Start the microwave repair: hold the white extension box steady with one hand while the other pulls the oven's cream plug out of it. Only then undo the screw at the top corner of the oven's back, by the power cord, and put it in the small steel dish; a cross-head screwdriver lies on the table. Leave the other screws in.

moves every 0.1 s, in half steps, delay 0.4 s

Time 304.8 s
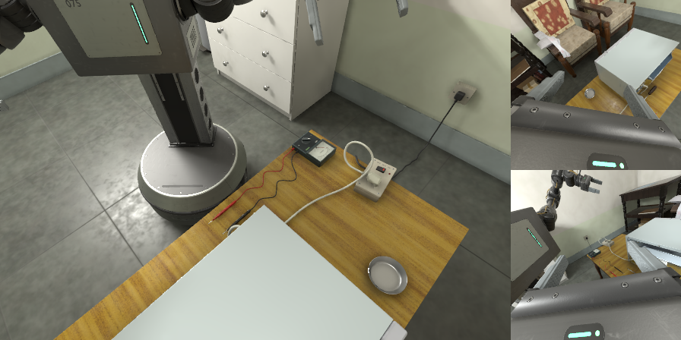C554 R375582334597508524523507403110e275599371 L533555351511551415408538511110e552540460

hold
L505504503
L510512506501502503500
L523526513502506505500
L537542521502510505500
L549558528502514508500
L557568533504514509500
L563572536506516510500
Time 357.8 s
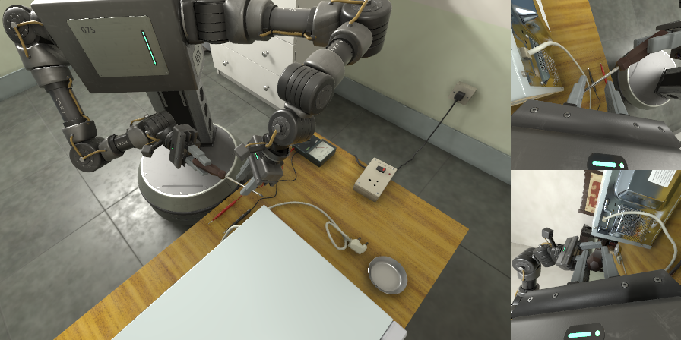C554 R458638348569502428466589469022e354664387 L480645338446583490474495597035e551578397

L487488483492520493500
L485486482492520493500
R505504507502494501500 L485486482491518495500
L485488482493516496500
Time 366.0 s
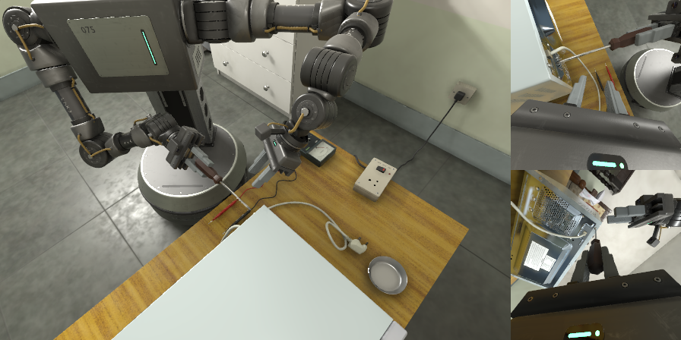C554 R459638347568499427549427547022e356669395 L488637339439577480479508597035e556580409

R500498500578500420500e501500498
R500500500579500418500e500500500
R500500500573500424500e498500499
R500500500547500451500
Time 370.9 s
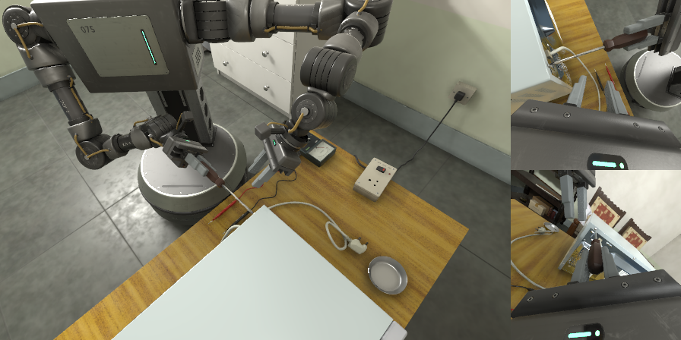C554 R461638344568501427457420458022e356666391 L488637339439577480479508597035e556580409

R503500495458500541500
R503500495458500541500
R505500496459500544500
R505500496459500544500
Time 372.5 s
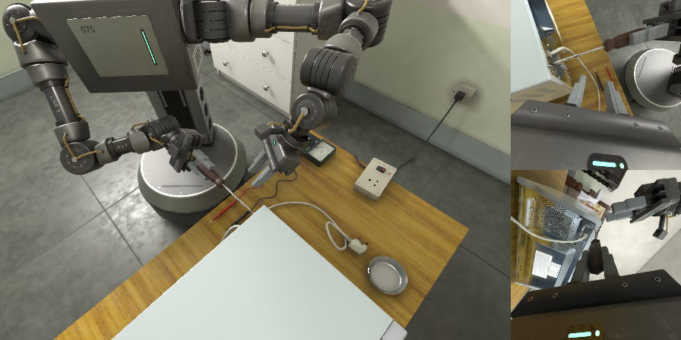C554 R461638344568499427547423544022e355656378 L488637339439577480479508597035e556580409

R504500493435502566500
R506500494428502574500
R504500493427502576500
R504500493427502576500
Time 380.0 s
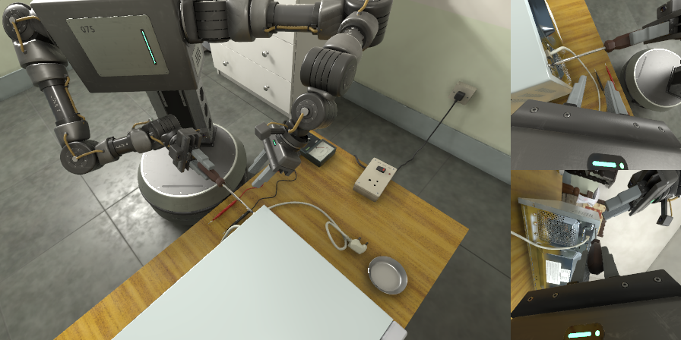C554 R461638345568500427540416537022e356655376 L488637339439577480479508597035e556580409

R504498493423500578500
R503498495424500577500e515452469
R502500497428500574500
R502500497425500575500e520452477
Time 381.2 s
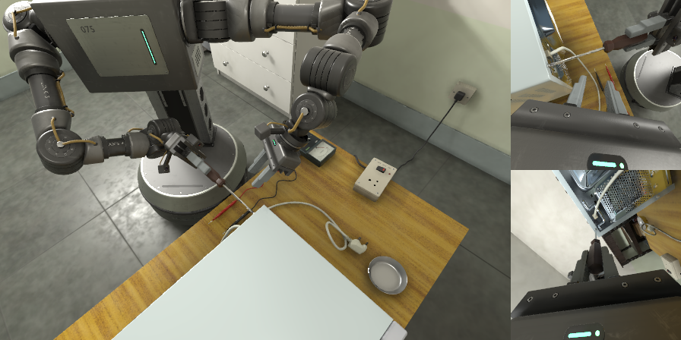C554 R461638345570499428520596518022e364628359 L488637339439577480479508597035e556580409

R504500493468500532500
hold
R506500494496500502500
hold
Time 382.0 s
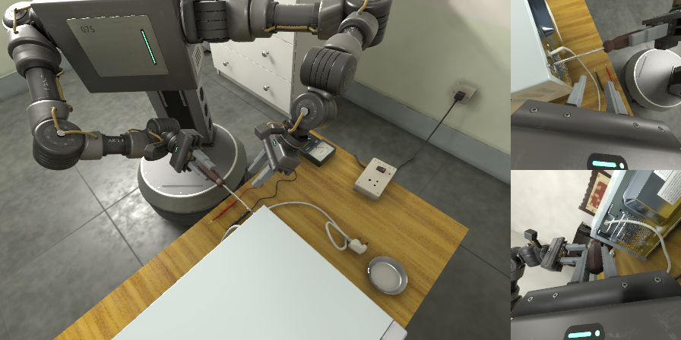C554 R461638344570501428455578457022e369619356 L488637339439577480479508597035e556580409

R496498502560500440500e436626551
R498500499572500426500e449612558
R498500499575500421500
R497498501576500419500
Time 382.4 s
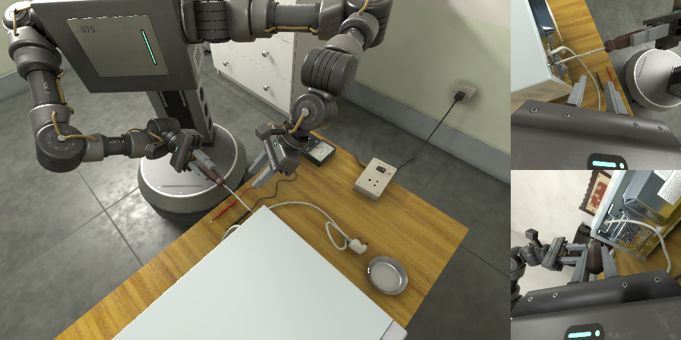C554 R461638345570500428456579457022e366625358 L488637339439577481479508597035e556580409

R497500501575500421500e488540533
R499500502574500422500
R500498500576498423500
R500500500577498422500
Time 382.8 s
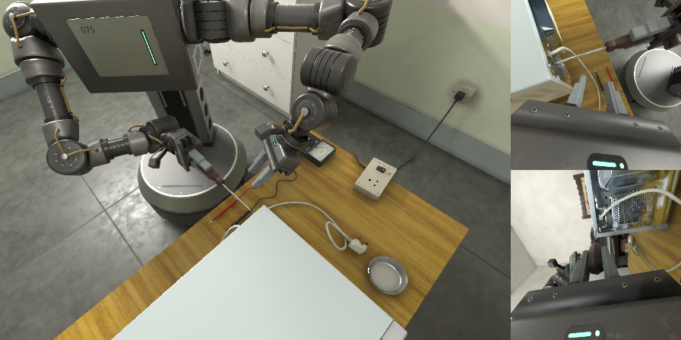C554 R460638345569500428509599508022e355649370 L488637339439577480479508597035e556580409

R498500499575500421500e498534540
R499500502577500422500
R499498502577500422500
R500500500577500422500e507532545
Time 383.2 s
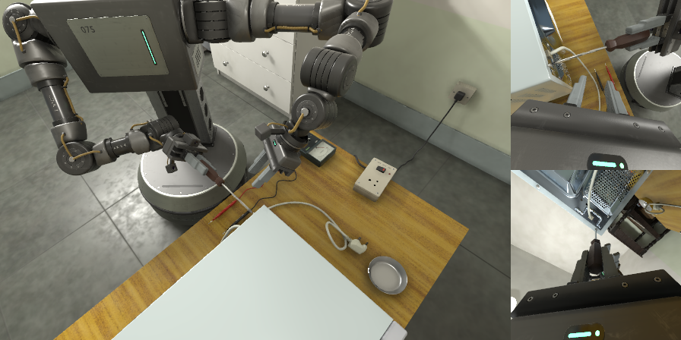C554 R460638345569499428553569550022e354655376 L488637339439577481479508597035e556580409

R500500500575500421500
R500500500574500422500e508526543
R499500502576500423500e505514528
R499498502574500422500e502506513
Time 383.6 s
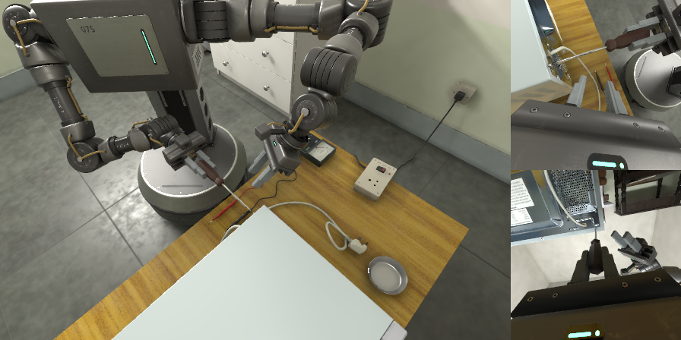C554 R460638345569499427573496569022e355663385 L488637339439577481479508597035e556580409

R498498499575500421500e500502504
R500500500577500422500e499500497
R500500500577500422500e498498495
R500500500574500422500e500500500
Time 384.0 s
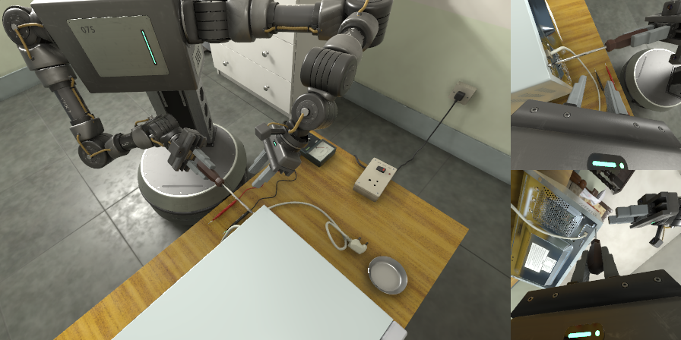C554 R460638345568500427544420541022e356668394 L488637339439577480479508597035e556580409

R500500500574500422500e498500499
R499500502577500422500e499502502
R500498500571500428500e498500499
R500498500545500454500
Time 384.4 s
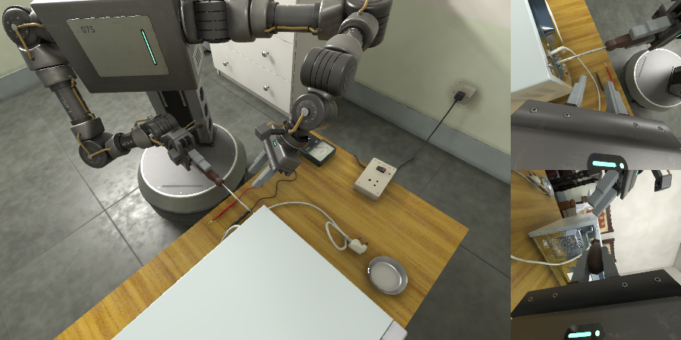C554 R460638345568501427496400495022e357668394 L488637339439577481479508597035e556580409

R500498500517500482500e498498496
hold
hold
hold
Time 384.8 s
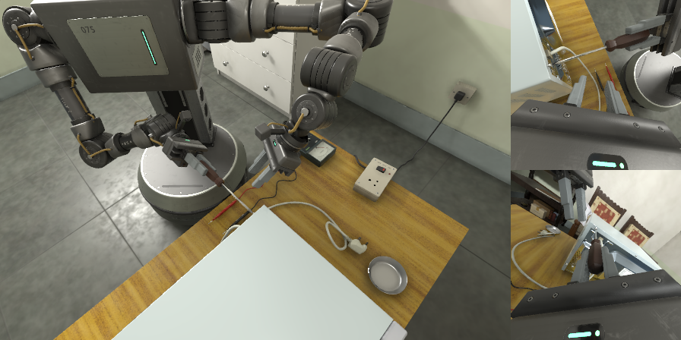C554 R460638345568501427444438446022e356668394 L488637339439577480479508597035e556580409

R500500500
R501500498
R504500498
R504498498
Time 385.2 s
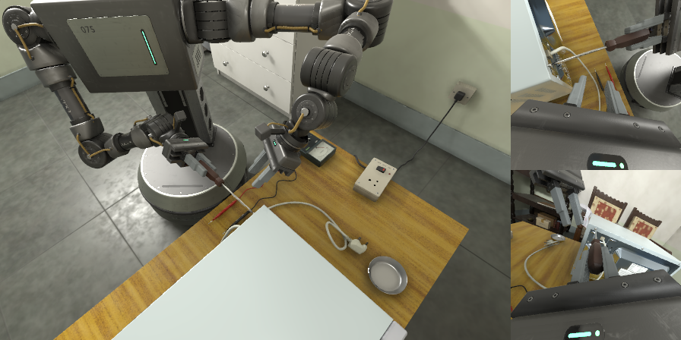C554 R460638345569501427442441444022e356668394 L488637339439577481479508597035e556580409

R502498497
R503500495
R503500495492500507500
R503500495475500523500
R503498495457500543500
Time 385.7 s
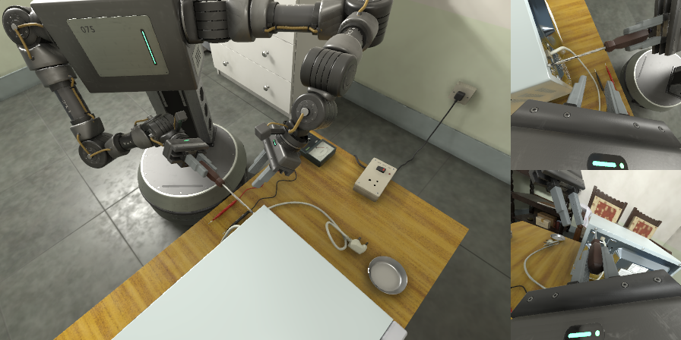C554 R461638345568502427442441444022e357667394 L488637339439577480479508597035e556580409

R503498495440500560500
R503498495429500572500
R503500495424500577500
R503500495424500577500
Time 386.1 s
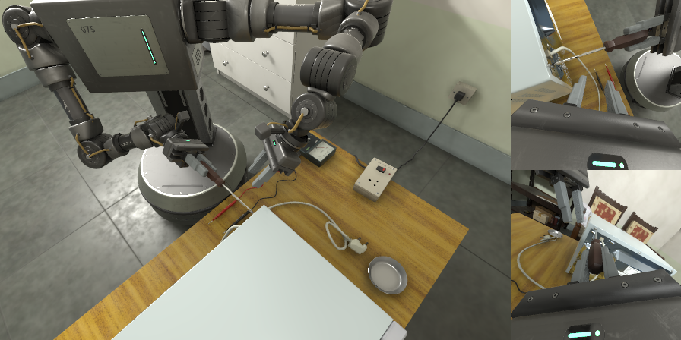C554 R461638345568501427449430451022e356667392 L488637339439577480479508597035e556580409

R503500495424500577500
R503500495423500578500
R503498495423500578500
R503498495424500577500
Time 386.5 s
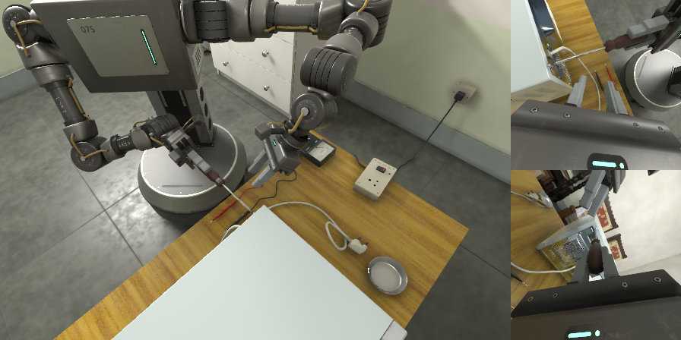C554 R461638345568501427494400493022e356663386 L488637339439577480479508597035e556580409

R503500495424500577500
R503500495423500578500
R505498496423500578500
R506498494423500578500
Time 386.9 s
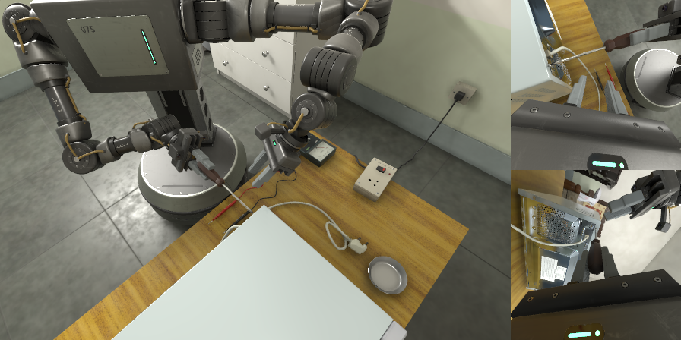C554 R461638345568500427546422543022e356657379 L488637339439577480479508597035e556580409

R503500495424500577500
R503500495424500577500
R504500493424500577500
R504498493423500578500
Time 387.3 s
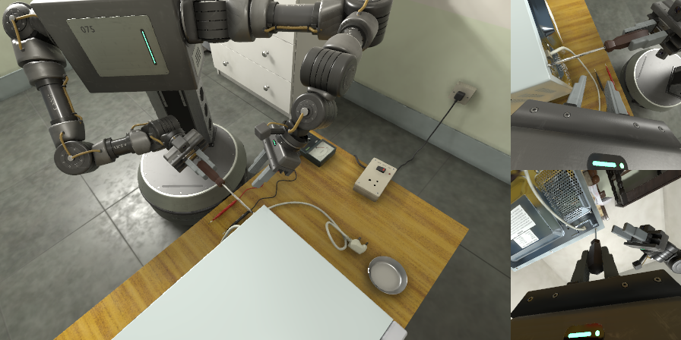C554 R461638345568499427573496568022e357649371 L488637339439577480479508597035e556580409

R505500496424500577500
R505500496424500577500
R506500494424500577500
R504500493423500578500
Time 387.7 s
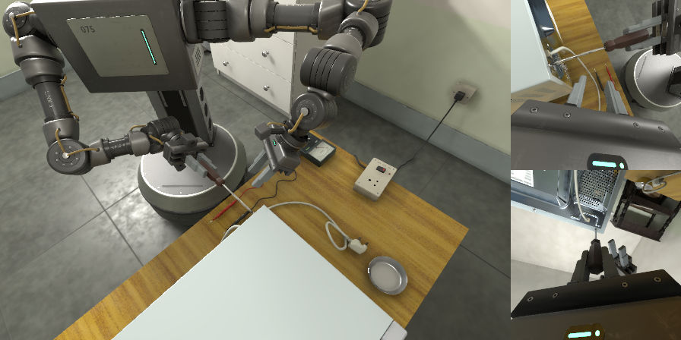C554 R461638345569499428559559555022e358644367 L488637339439577480479508597035e556580409

R504500493423500578500
R506500494426500578500
R506500494426500578500
R504500493439500562500
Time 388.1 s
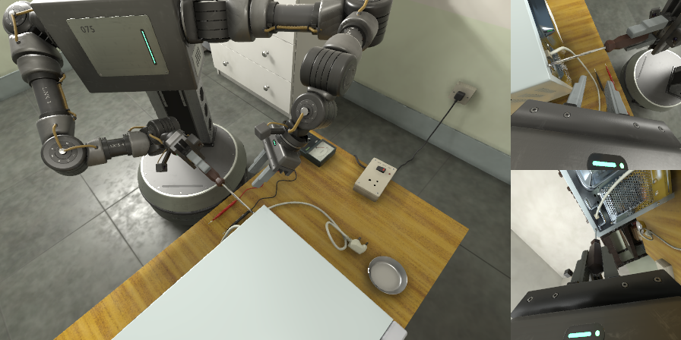C554 R461638345569499428507600505022e361635362 L488637339439577480479508597035e556580409

R504500493467498534500
hold
hold
hold
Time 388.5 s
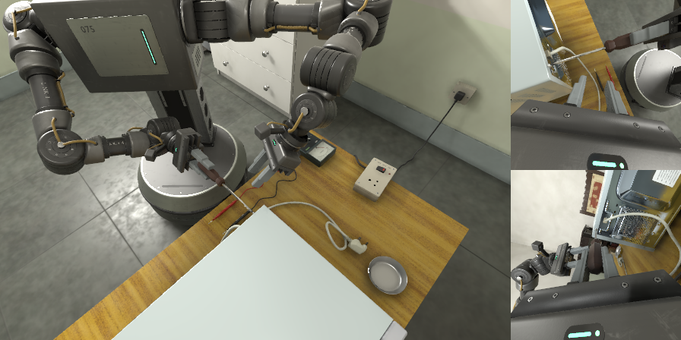C554 R461638345569500428459582460022e364628359 L488637339439577480479508597035e556580409

R498500503499500502500
R494500506504500498500e488524509
R495500504528500470500e463574529
R496498502558500439500e447616557
R496500500573500424500e455610567
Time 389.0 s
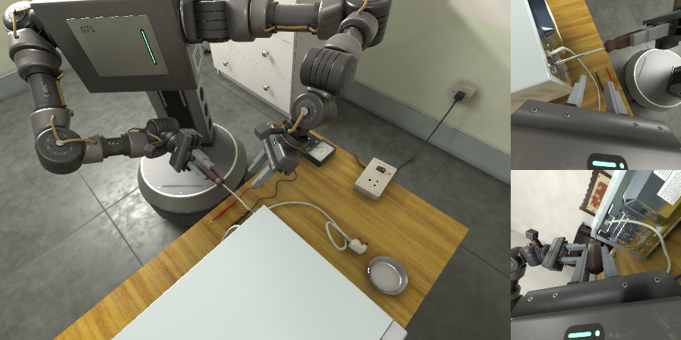C554 R461638345570500428455578457022e364628358 L488637339439577480479508597035e556580409

R497500498574500422500
R498500499575500421500
R500498500577500422500
R499498502577500422500e495536536
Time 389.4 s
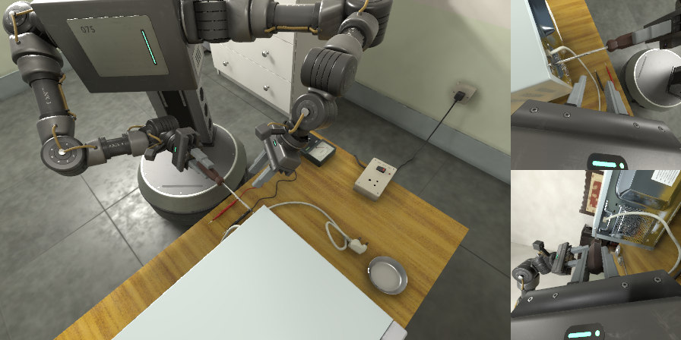C554 R460638346570500428480596481022e356646368 L488637339439577481479508597035e556580409

R499500502574500422500
R498500499574500422500
R498500499577500422500e500532541
R500500500577500422500
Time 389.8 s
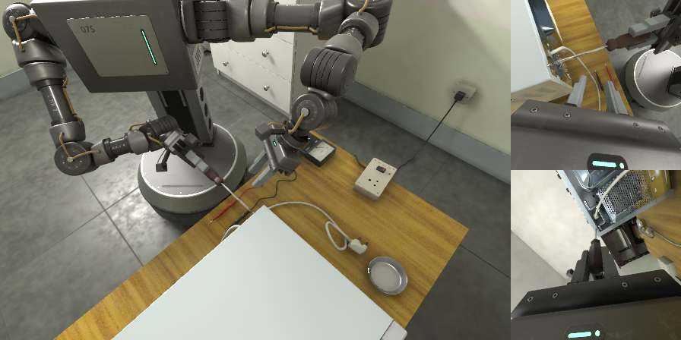C554 R460638346569499428530591528022e354654375 L488637339439577481479508597035e556580409

R499500502574500422500
R499500502574500422500e505528544
R500498500574500422500
R500498500577500422500e506514526
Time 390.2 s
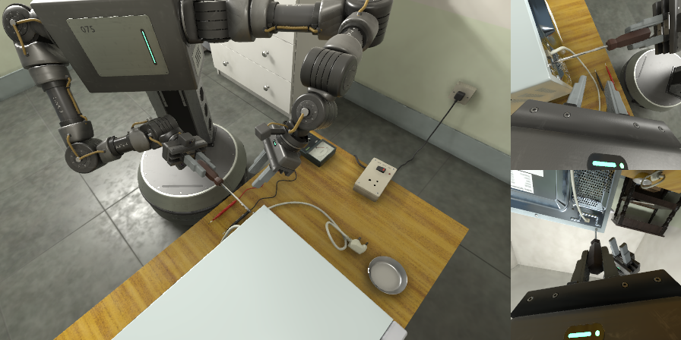C554 R460638345569499427568535564022e354661384 L488637339439577481479508597035e556580409

R499500502577500422500e502506513
R500500500575500421500e499502502
R500500500575500421500e499500497
R500498500574500422500e498498495
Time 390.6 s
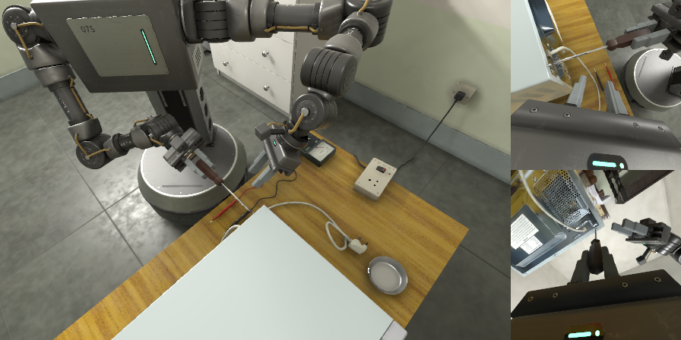C554 R460638345568499427563449558022e356668395 L488637339439577481479508597035e556580409

R500498500577500422500e498500499
R500500500577500422500e499500497
R499500502577500422500e498502499
R499500502575500421500e497502501
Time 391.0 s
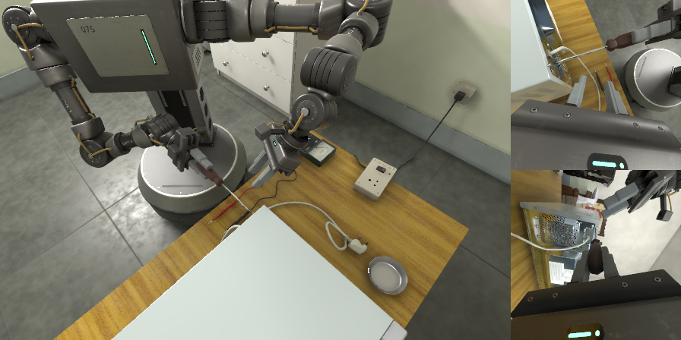C554 R460638346568500427524406522022e356668395 L488637339439577481479508597035e556580409

R500500500569500427500e496500502
R500500500545500454500
hold
R500500500504500498500e500500496
